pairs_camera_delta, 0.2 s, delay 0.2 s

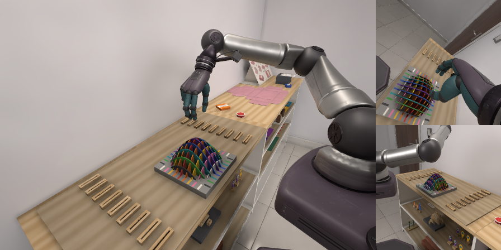R 36 -43 625, 5 88 48, -60 41 -69, 53, tips 15 13 124, 24 80 125, 6 80 125, -10 40 66, -21 39 59. Base. Camera 524, -5 -88 -48

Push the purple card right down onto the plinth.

done
